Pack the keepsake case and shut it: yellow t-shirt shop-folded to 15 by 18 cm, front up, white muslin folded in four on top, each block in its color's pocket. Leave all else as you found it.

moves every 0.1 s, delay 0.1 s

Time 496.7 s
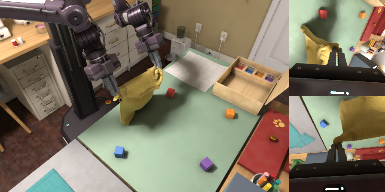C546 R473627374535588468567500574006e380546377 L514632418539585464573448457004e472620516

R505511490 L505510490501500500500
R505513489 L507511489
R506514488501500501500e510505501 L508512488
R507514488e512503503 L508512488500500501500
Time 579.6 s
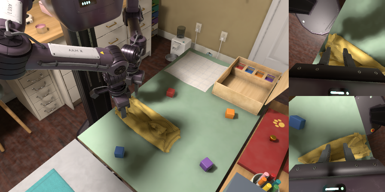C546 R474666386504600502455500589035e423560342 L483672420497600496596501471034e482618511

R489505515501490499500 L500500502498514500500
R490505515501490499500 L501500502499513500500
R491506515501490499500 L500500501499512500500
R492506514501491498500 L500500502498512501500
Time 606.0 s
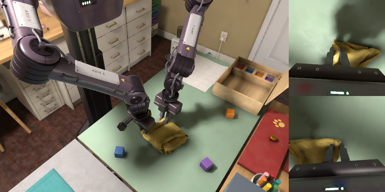C546 R498684375512598513427500568012e433569349 L520683387488598487573500432016e552576455

hold
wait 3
R499501500500500500494
R499501500500500500494
R498500500500500500494
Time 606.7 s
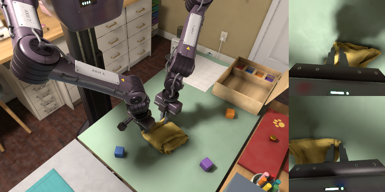C546 R498684375512598513427500568011e433569349 L520683387488598487573500432011e552576455

hold
hold
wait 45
L499500500500500499495
hold
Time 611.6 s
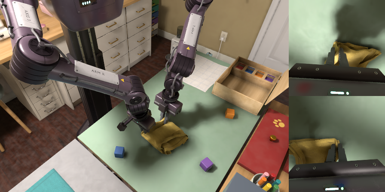C546 R498684375513598513427500568006e433569348 L520683387488598487573500432011e552576455

hold
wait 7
L500500501
R499498499 L500498501
R500495499 L500496500
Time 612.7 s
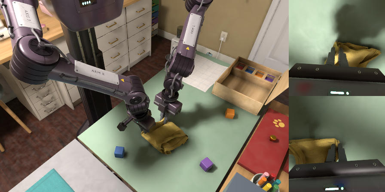C546 R498684375513598513427500568006e433569348 L520683387489599487573500432010e552576455

R501491498499500500500 L501493499
R503487497 L501489499499500499500
R504485496499500499500 L501487499
R504484497499500499500 L501486499499500499500
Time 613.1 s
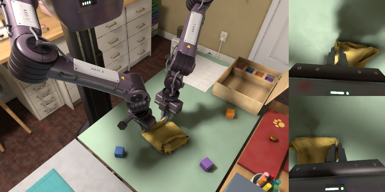C546 R499680374513598512427501568006e433567348 L520680386489598487573499432010e553574456

R504483496499500499500 L502485498499500499500
R505483496499500499500 L502485498499500499500
R506482495499500499500 L503485497499500499500
R507481494498500498500 L504484497499500498500
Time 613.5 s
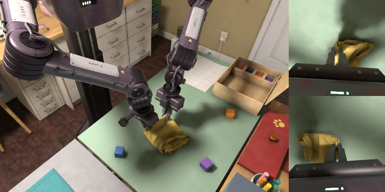C546 R501673372514598511427503568006e432564346 L521674385490598485573497432010e554572457

R508480492e501486498 L505482495499500498500
R509478491499500498500 L506480494498500498500e503488497
R510477491498500498500 L507479494
R510476491 L507478493498500498500
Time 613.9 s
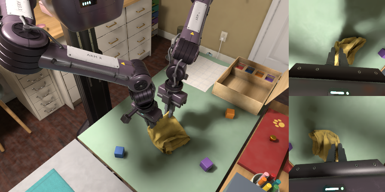C546 R505665368517598509427506568006e431558345 L524667383493598483573493432010e556568457

R510475491498500498500 L507477493
R510475491 L507477494499500498500
R508476493499499498500 L505477495498500498500
R506476494498499498500 L504477496498500498500
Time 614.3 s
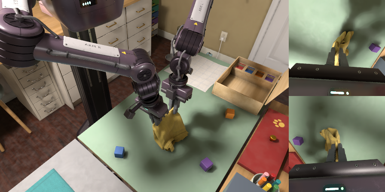C546 R510654364519598506427510568006e431553344 L527657380495598481573490433010e557563457

R504475496498500498500 L504476497499500498500
R504473496e499484499 L502474498499500498500
R503471496498500498500 L502471498498500498500
R503469497498500498500 L502470498498500498500
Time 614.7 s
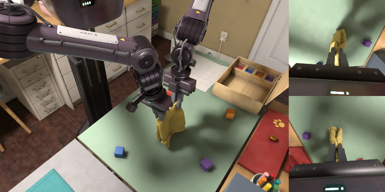C546 R513643361522598504427514567006e430547344 L529646378498598478573486433010e558558459

R503469498498500498500 L502470498498500498500
R503469498 L502470498499500498500e501484499
R502470497499500499500 L501470498499500498500
R502471498498500498500 L501472498499500498500
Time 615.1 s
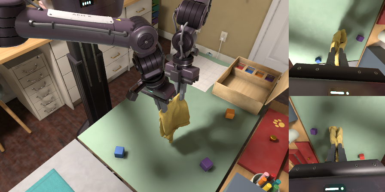C546 R514630360524597501427517567006e428540343 L531634377501597476573483433009e560552460

R501476498 L501476500499500498500
R501480499499500499500e501497501 L500479500e500486500
R501485499e500492502 L500485500499500499500e500484498
R500491500 L500490499e499487499
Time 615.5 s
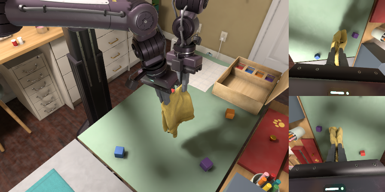C546 R516619359526596499428520566006e427536344 L531623376503597474572480434009e560546460

R499494501 L499495500
R499498501
R499499500500500499500
hold
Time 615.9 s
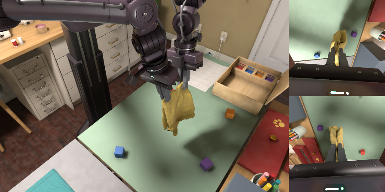C546 R516616359526596499428520566006e426533344 L531620376503596474572479434009e559542460

hold
hold
hold
hold
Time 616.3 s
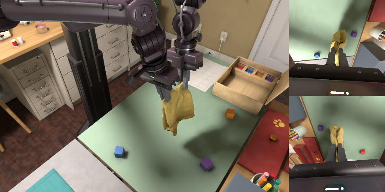C546 R516616359527596499428521566006e426533344 L531620376503596474572479434009e560542460

R499500501
hold
hold
hold
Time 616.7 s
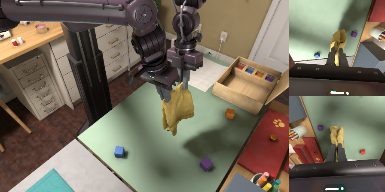C546 R516617359527596499428521566006e426533344 L531620376503596474572479434009e559542460

hold
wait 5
R498499500499500500500 L499499502
L500498502
R498499500499500501500 L501498502500500499500
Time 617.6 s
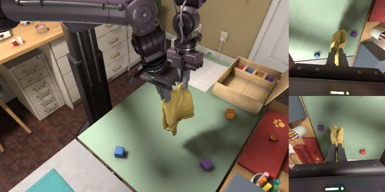C546 R516617358527596499428521566006e426533344 L531620376503596474572479434009e560542460

R497499499 L501498502
L500499503501500499500
R498499499499501500500 L500499502
hold
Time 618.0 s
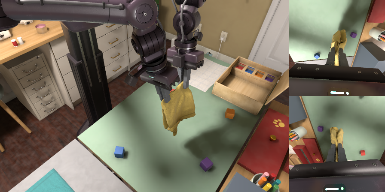C546 R515617358526597498428521566006e426533344 L532620377504597474572479434009e560542460

R498499500
hold
hold
hold
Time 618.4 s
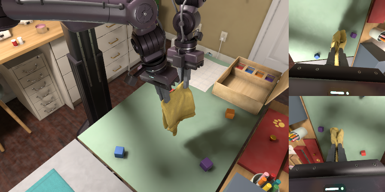C546 R515617358526597497428521567006e426533344 L532620377504597475572479434009e560542460

hold
hold
hold
hold
hold
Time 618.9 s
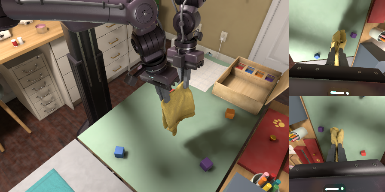C546 R515617358526597497428521567006e426533344 L532620377504597475572479434009e560542460

hold
B500501500
B500506502
B501515505
L501499503 B501524509
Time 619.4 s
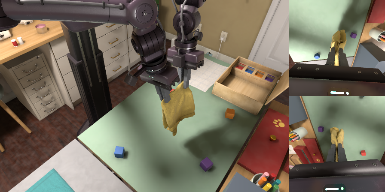C546 R515617358526596497428521566006e427533345 L533620377505597475572479434009e560542461

B501533512
B502541515
B502548517
B502553519
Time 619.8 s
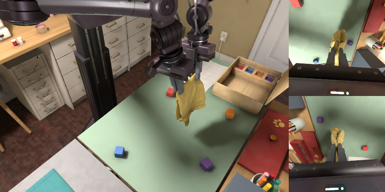C546 R530617369526596498426521564006e443533353 L547620389506597475574479436009e571542474

B502556521
B502558521
B502560522
B502560522
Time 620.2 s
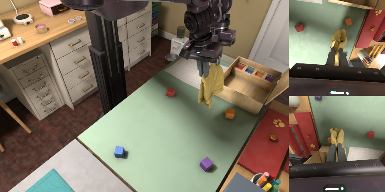C546 R555617391526596500422521559006e468533368 L570620411507597475578479441009e589542497

B502557521
B502554519
B502549518
B501543516
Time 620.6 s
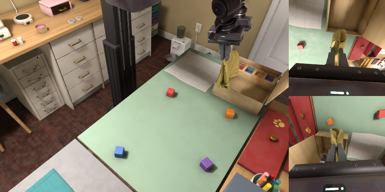C546 R580617415526597501419521554006e494533387 L594620436508597475582479446009e607542523

B501536513
B501527509
B501518506
B500509504
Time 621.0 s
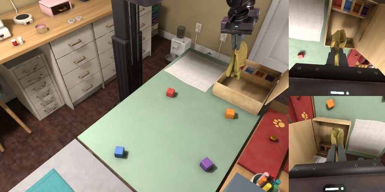C546 R595617431526597502416521551006e510533399 L608620453509597476584479449009e617542540

hold
hold
hold
hold
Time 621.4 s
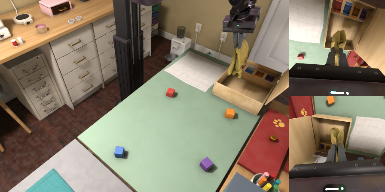C546 R596617433526596503416521550006e512533401 L609620455510597476584479450009e618542542

hold
L500499502
hold
L498499500
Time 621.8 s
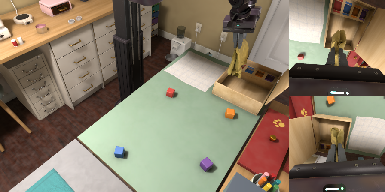C546 R596617433526597503416521550006e512533401 L609620455510597476584479450009e618542542

hold
hold
hold
hold
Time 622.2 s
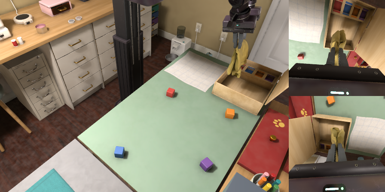C546 R596617433526596503416521550006e512533401 L609620455510597476584479450009e618542542

hold
R501499501500502501500 L503499500500502500500
R504499502501503501500 L507499500501503501500
R507500503502504502500 L510500501502504502500
R508500503502505503500 L512500501502505503500
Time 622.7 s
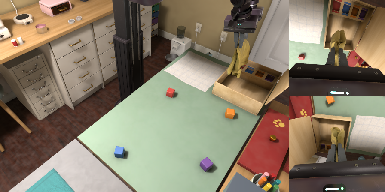C546 R598617433525597503417520553006e514533402 L611620455508597477583481447009e618542542

R508500504502506503500 L513500501502506503500e499493497
R508500504502506504500 L513500501502506503500e498489494
R506499503503506504500 L512499501503506503500e498493491
R506499503503505504500 L510500501503505504500e498497489
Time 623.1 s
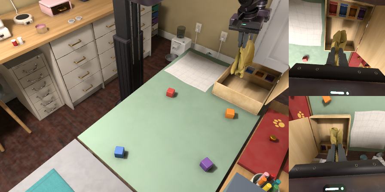C546 R602617435520598505422513561006e519534406 L617620455501598480578487439009e618539542

R503499503503503504500 L506500501503503504500e498500488
R501500502503502504500 L503500501503502504500e498500488
R499502502503501504500 L500503501503501504500
R497506501503501505500 L498506502504500504500e497499486
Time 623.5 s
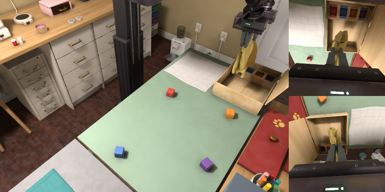C546 R604617436514599509424505565006e523534409 L620621455493599484576495435009e617538539

R496511501504500505500 L497511502505500505500e496498483
R497514501505500505500 L497514502505500505500e496503481
R497517501504500505500 L497517502504500505500e496507481
R496518502504500505500 L497518502504500505500
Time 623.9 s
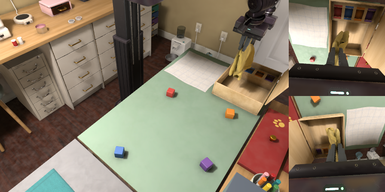C546 R603623436506599515424495565006e527537411 L620626455486599491576505435009e616538533

R496517503504500505500 L497517502504500504500
R496516502503500504490 L496516503504500504500
R495514502503500503500 L495515504503500504500
R494512503503500503500e507505508 L495512504503500503500
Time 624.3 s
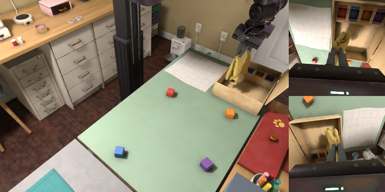C546 R602630437499598520425486564006e530542414 L619634456479598497575514436009e615542528

R493512504502500503500 L494511505503500502500
R493511505502500502500 L493511505502500502500
R493511504502500502500 L494512504501500502500
R495511502 L496512503501500501500
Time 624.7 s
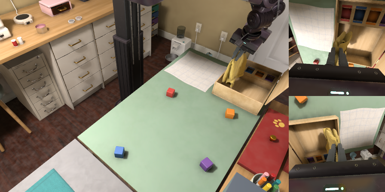C546 R600636439496597524425481564005e532545416 L617639458475597500575519436009e614545526

R497513501 L498512502
R499513500 L499513500
R500512498 L500513499
R501512497 L501512499
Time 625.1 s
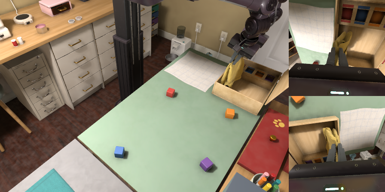C546 R600642439495597525425480564005e533548417 L617646458475597501574520436009e614549524

R502511497 L502511498
R503511497 L503510498
R504510495499500498500 L503509497499500498500
R504509495497500497500 L503509496498500497500
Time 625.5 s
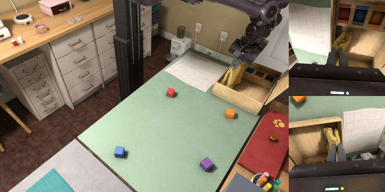C546 R602647437495597525425480564005e535552420 L618651457475597501574520436009e613552521

R504509494497500497500 L504509496497500497500
R506510493497500497500 L505509496497500496500
R508510492497500496500 L507509495497500496500
R508510492496500495500 L508510493496500495500
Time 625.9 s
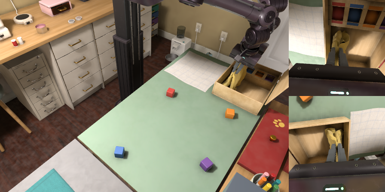C546 R606652434500598520425487564005e535554421 L621655454480598497575513435009e612554521

R509511490495501493500 L509511492495500493500
R511512489494501492500 L510510491494500492500
R512512488493500492500 L511510490493500492500
R512512488493500492500 L511510490493500492500
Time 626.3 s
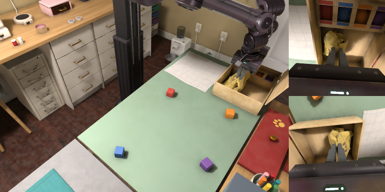C546 R611657430510599512424499565005e535557421 L626660450489599489576501435009e613556522

R512512489493500492500 L512511491493500492500
R512511489493500492500 L512510490494500492500
R511512489494500493500 L511511491494500493500
R510513489494500493500 L510511490494500493500
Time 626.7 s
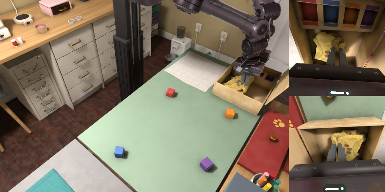C546 R617663425521598502425514564005e535560421 L631665446500598479575486435009e613560524

R511513489494500493500 L511511491495500493500
R510513489495500494500 L511511491495500494500
R510512490495500494500 L511511491495500494500
R509513491495500494500 L510511492495500494500
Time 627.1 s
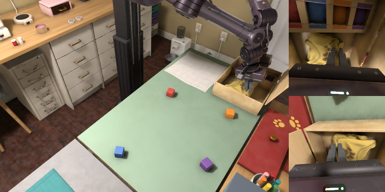C546 R622669420529596495426526563005e535565424 L637671441509595471573474437009e612564523

R508511491496500495500 L508509493496500495500
R507510492497500496500 L507509494497500496500
R505509493497501497500 L507508494497500496500
R504508494497501497500 L505508495497500497500
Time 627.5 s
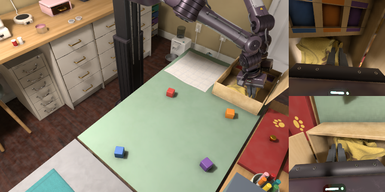C546 R627675416535593490428534561005e537571429 L641675437515593466571466439009e610568521

R503509495497500497500 L505507496498500497500
R503509495498500497500e504516525 L505507496498500497500
R502507495498500498500e503517528 L504506496498500497500
R501504496498500498500e501520529 L503505497
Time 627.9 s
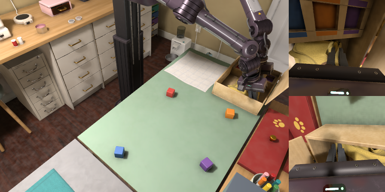C546 R630679413539591487430538560005e538577436 L643679435519591463570461440009e608572519

R499502498 L502504499499500499500
R498500499499500499500 L501503500499500499500
R497500500 L500502500
hold
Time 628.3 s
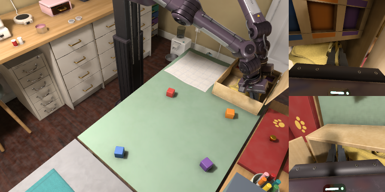C546 R632681413541590486430541559005e538583445 L645680434520590462569459441008e606574518

hold
hold
R494500501e500497495 L498501502502500502500
R493499502e501494492 L497501503505500505500
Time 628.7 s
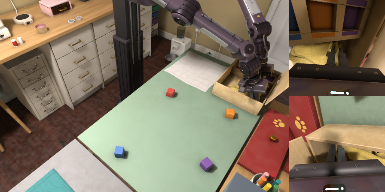C546 R632681413541590486430541559005e538583446 L645680434520590462569460440008e606574518

R492499502501501502500e501494492 L495501504507500507500
R491500503e501495493 L493502505508500508500
R490499504502500502500 L493502507508500509500
R490498504502500502500 L492502508508500510500e461516464
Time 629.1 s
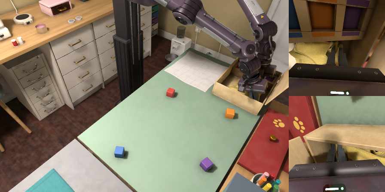C546 R631681414539591486430539560005e539580442 L644681435510595471573473437008e602574511

R491499503501500502500 L491500507507500508500e464517471
R492499503501500502511 L491497505505500505510e476514485
Le488509495
L494499505
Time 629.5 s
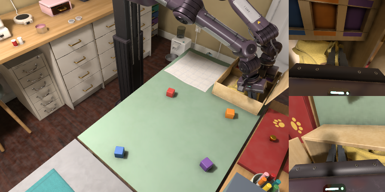C546 R629681414537592488429536561005e539578440 L643681436501598478575485436008e589580501

L494499504501500501500
hold
hold
hold
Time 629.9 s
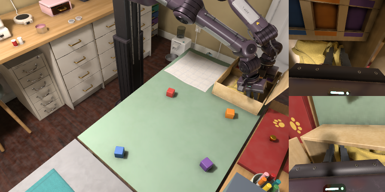C546 R629681414537592489429536561016e539579441 L642681436500598479575486436018e588580500

hold
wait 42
R496498500500500499506 L497498503500500500508
R497497499499500499500 L498497502
R499495498499500499500 L499496500
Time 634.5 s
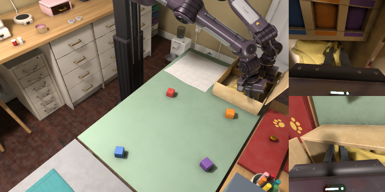C546 R629681414537592488429536561016e539578440 L642681436500598479575486436018e588580500

R499495499499500499500 L500494499499500499500
R498494499499500498500 L500493500
R497492499498500498500 L502491500499500499500
R498489498 L502489499499500498500
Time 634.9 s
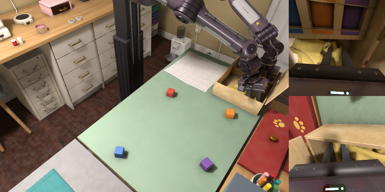C546 R630679413539591487430539560022e539577439 L644679435500598478575486436026e589580501

R498488499499500499500 L502488499499500498500
R498487500e497496491 L500488500498500498500
R497486501500500499500e497496489 L499486503498499498500e508489501
R496485500e497493490 L497484504498500498500e520482510
